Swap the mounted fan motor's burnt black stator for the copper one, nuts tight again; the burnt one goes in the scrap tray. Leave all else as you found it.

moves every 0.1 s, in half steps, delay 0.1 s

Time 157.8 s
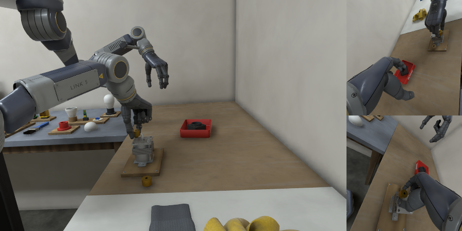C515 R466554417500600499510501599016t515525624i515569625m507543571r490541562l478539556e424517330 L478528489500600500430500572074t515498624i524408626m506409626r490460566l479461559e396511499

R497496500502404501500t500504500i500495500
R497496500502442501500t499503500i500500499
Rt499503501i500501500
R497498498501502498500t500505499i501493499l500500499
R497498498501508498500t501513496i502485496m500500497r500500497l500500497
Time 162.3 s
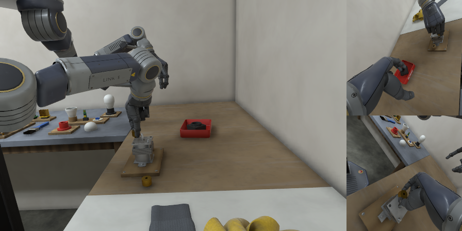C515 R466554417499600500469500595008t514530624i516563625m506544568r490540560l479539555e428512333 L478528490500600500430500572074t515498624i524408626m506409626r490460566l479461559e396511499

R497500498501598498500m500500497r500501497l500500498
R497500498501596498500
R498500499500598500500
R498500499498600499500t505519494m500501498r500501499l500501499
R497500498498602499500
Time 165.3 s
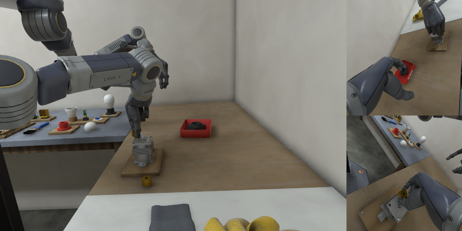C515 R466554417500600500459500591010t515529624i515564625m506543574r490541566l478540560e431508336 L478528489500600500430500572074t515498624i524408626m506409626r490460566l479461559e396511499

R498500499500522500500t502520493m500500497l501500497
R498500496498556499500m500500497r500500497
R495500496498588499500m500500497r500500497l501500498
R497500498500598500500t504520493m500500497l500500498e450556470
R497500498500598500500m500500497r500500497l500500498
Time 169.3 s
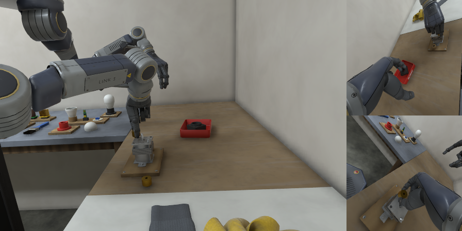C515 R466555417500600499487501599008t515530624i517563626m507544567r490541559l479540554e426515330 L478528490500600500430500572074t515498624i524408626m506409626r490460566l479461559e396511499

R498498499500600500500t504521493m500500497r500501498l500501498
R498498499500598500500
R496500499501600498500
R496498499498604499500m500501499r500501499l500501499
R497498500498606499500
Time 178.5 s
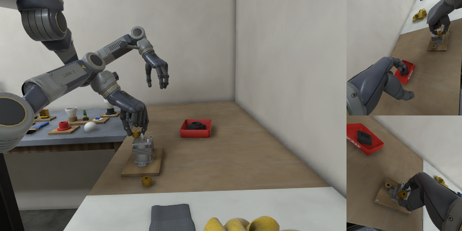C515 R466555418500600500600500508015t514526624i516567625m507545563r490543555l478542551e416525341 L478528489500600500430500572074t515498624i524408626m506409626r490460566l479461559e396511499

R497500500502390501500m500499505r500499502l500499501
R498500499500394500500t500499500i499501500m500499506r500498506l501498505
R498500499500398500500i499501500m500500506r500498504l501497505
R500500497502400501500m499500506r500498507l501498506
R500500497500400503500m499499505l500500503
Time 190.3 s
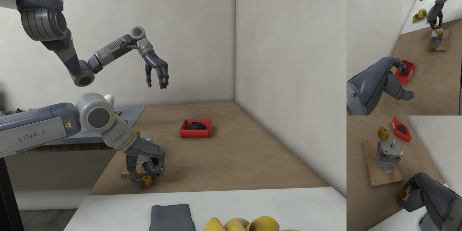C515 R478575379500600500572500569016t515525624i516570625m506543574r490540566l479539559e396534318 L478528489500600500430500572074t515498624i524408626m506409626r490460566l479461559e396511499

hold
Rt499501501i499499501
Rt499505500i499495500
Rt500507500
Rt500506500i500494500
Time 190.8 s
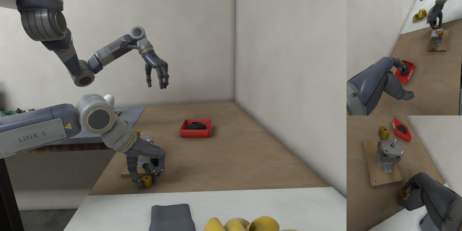C515 R478575379500600500572500569012t515528625i515567626m507543574r490540566l479539560e396534318 L478528489500600500430500572074t515498624i524408626m506409626r490460566l479461559e396511499

Rt500501500i500498500
Rt501508498i502491498m500500499r500500499l500500499
Rt502516494i503484494m500500497r500500497l501500497
Rt502522492i503479492
Rm500500497r500500497l501501497
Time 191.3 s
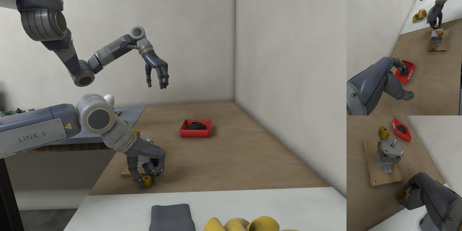C515 R478575379500600500572500569008t515530624i516564625m507543572r490540564l479539557e396534318 L478528489500600500430500572074t515498624i524408626m506409626r490460566l479461559e396511499

Rt502522493i503480493m500500497r500500497l501501497
Rm500500497
Rm500500497r500500497l500500498
Rm500500497r500500497l500500498
R498494499
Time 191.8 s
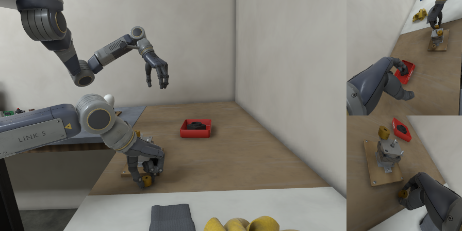C515 R478575379500600500572500569008t514531624i515564625m507544568r490540560l479540554e396534318 L478528489500600500430500572074t515498624i524408626m506409626r490460566l479461559e396511499

R498474499t504521493m500500497r500501497l500501498
R498450499
R497424500m500500497
R497406500e538476484
R497408513500496500500m500501498r499501499l500501499
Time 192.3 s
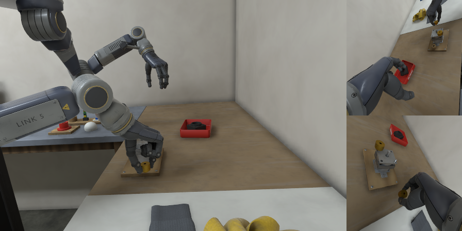C515 R478559379500600500572500569008t515530624i515564625m507544564r490541557l479541552e401531315 L478528489500600500430500572074t515498624i524408626m506409626r490460566l479461559e396511499

R497424523500488500500
R497450523500478500500
R498476519500468500500m500501500r500502499
R498488516502464501500
R498490516502464501500
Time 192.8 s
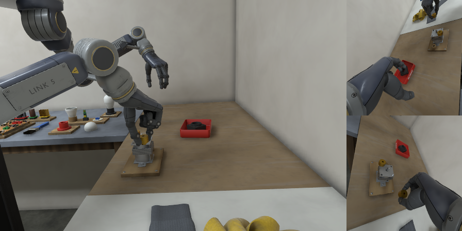C515 R477547385500600500554500584009t515530624i515564625m507545563r490543556l478542551e411524314 L478528489500600500430500572074t515498624i524408626m506409626r490460566l479461559e396511499

R498492519500464500500
R498494522500464500500
R497496523501464498500
R497496523501464498500
R496498525500464500500
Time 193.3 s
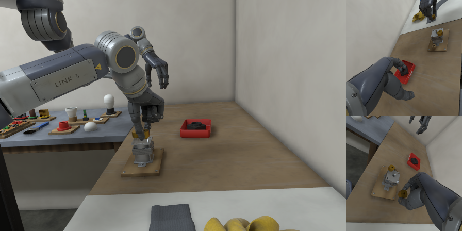C515 R477546391500600500522500598009t515530624i515564625m507545563r490543556l478542551e419518317 L478528489500600500430500572074t515498624i524408626m506409626r490460566l479461559e396511499

R496498525500464500500
R497498526502466501500
R497498526500466500500
R496498525501464498500
R497498523500464500500
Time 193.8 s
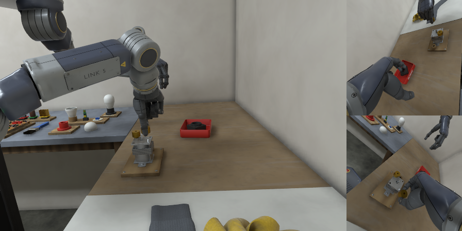C515 R477546399500600500488500599009t515530624i515564625m507545563r490543556l478542551e427512324 L478528489500600500430500572074t515498624i524408626m506409626r490460566l479461559e396511499

R498498522500464500500
R497500520500464500500
R496502517500470500500
R496504515501476498500
R497512510501486498500
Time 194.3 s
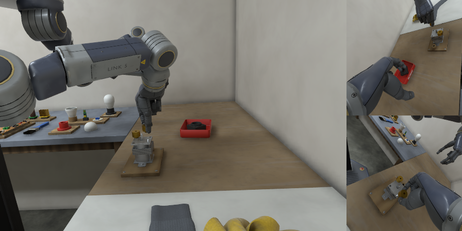C515 R477547405500600500458499591009t515530624i515564625m507545563r490543556l478542551e433505334 L478528490500600500430500572074t515498624i524408626m506409626r490460566l479461559e396511499

R498520506
R498516503e503496505
R497506500500500500500
hold
hold
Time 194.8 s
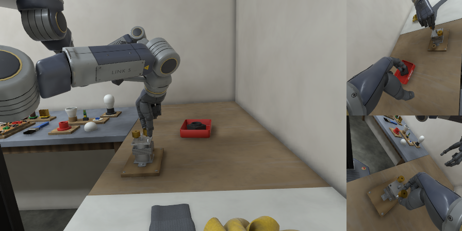C515 R477550406500600500456500590009t515530624i515564625m507545563r490543556l478542551e433505335 L478528489500600500430500572074t515498624i524408626m506409626r490460566l479461559e396511499

R497500498
R497504498
R497508498
R497508498498500499500
R497508498
R498510499
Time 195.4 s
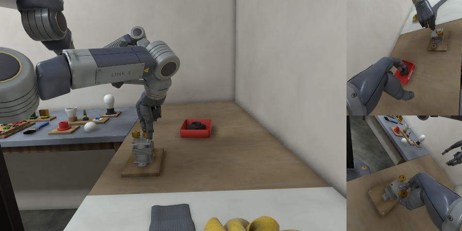C515 R477552406500600500456500590009t515530624i515564625m507545563r490543556l478542551e433505335 L478528489500600500430500572074t515498624i524408626m506409626r490460566l479461559e396511499

R498510499
R497510498
R497510498
hold
R497502498
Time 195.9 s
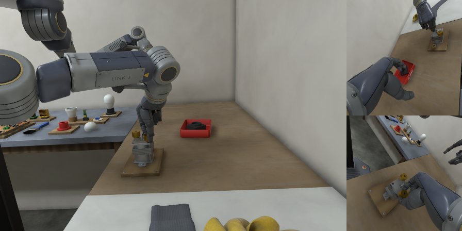C515 R477555406500600500456500590009t515531624i515564625m507545563r490543556l478542551e433506336 L478528489500600500430500572074t515498624i524408626m506409626r490460566l479461559e396511499

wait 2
R497502498500504500500
R497502498500516500500
R497504498498552499500
R497504498498588499500
R497502498500602500500
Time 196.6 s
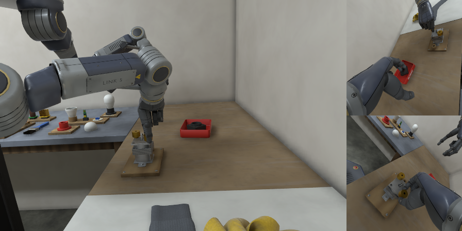C515 R477555406501600499492501600009t515531624i515564625m507545563r490543556l478542551e427514329 L478528489500600500430500572074t515498624i524408626m506409626r490460566l479461559e396511499

R497502498500602500500
R497502498501600498500
R497502498501600498500e462536500
R498502499500602500500
R498502499498604499500
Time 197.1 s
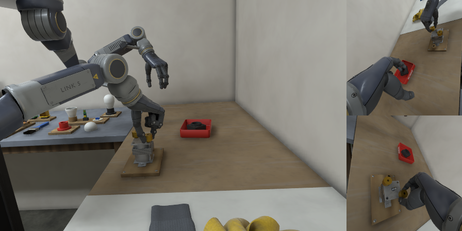C515 R477555406499600500577501564009t515531624i515564625m507545563r490543556l478542551e415525326 L478528489500600500430500572074t515498624i524408626m506409626r490460566l479461559e396511499

R497502498498606499500
R498502499498608499500
R498502499498610499500
R500502497500612497500e525472587
R498500496500584497500t502511497i501490497
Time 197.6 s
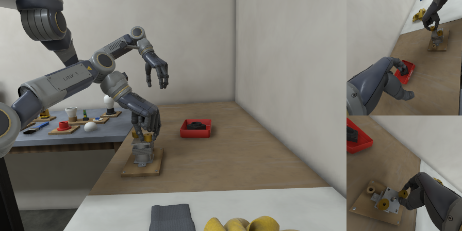C515 R477555406499600500595501468009t514530624i515564625m507545563r490543556l478542551e418523346 L478528489500600500430500572074t515498624i524408626m506409626r490460566l479461559e396511499

R497494498t500501500i500501500
R498494496500482500500t500499500i500502500
R498496496500430500500t500497500i500502500
R497496498500400500500t500497500i500503500
R497496498500392500500i500503500e484514421
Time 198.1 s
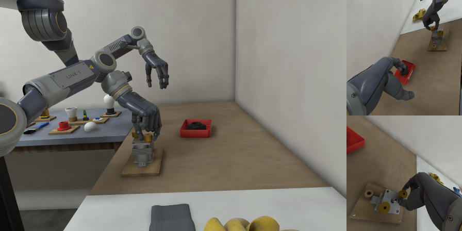C515 R477554406499600500600501497014t515527625i515567625m507545563r490543556l478542551e416526339 L478528489500600500430500572074t515498624i524408626m506409626r490460566l479461559e396511499

R497498500500392500500t500497500i500502500m500499502r500499501l500499501
R499500502502394501500m500499505r500499502
R497498500503396500500m500500506r500498506l501498505
R498496499503398500500m499500506r500499504l501499504
R498498499502398501500m499500503r500497505l501498504
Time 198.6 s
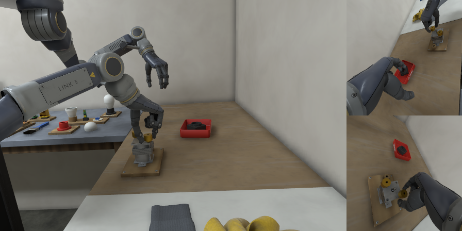C515 R477554406500600499556501583017t515524625i515569625m507544569r490541560l479540555e417523325 L478528489500600500430500572074t515498624i524408626m506409626r490460566l479461559e396511499

R500498497502398501500m500500502r500498504l501498503
R498498499502396501500t500506500i500496500m500499504r500500505l500500504
R497496500502394501500
R497494500503402500500i500498500r500501502l500501502
R497494500503442500500t500505500i500502500
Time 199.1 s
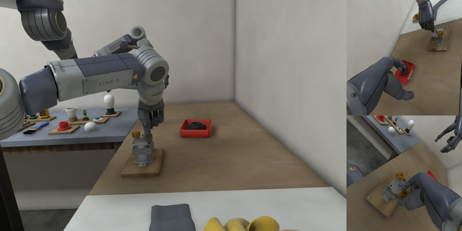C515 R477554406500600499464501593010t515529625i515567625m506543573r490540566l478539559e432508334 L478528490500600500430500572074t515498624i524408626m506409626r490460566l479461559e396511499

Rt500505500
R497498498500502500500t501506498i501494499
R497500498500508500500t502514495i502485496m500500497r500500497l500500498
R497500500500510500500t502520492i503478493l501500497
R497498500500520500500t502520492m500500497r500500497e495508481
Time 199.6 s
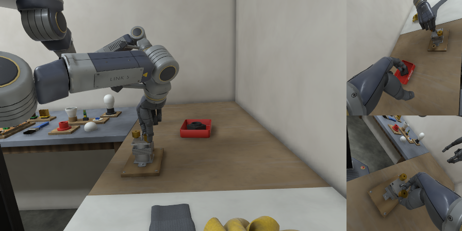C515 R477554406500600500461500592008t515531624i516565625m506543572r490540564l479539558e432507335 L478528489500600500430500572074t515498624i524408626m506409626r490460566l479461559e396511499

R498500499498556499500m500500497r500500497l501501497
R497500498498590499500m500500497r500500497
R497498498501600498500m500500497l500500498
R498498499501598498500t503520493m500500497r500500497l500500498
R498498499500598500500
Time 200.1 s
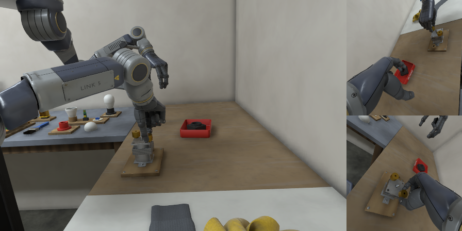C515 R477554406500600500535500594007t514532624i516565625m506543567r490540560l479540554e421519323 L478528489500600500430500572074t515498624i524408626m506409626r490460566l479461559e396511499

R498498499500598500500m500500497r500501497l500501498
R498498499498600499500
R498498499498604499500
R500498497498608499500m500501498r499501498l500501498
R500498497498608499500e515490571
